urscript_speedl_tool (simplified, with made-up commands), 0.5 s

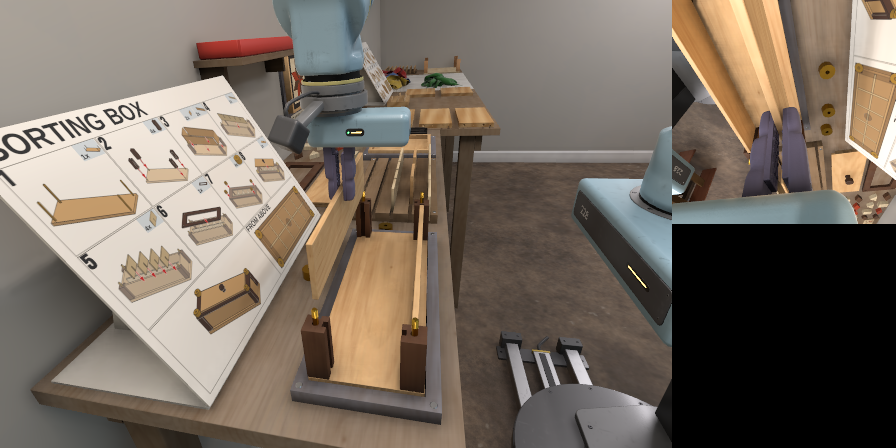R -7 159 398, 0 100 0, -97 0 23, 5. Base. Camera 297, -3 46 89, 100 7 0

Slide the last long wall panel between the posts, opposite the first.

speedl(in_tool([0.003, 0.000, 0.027, 0.00, 0.00, 0.00]), a=5)
rq_move(255)
set_base([0.000, 0.000, 0.000])
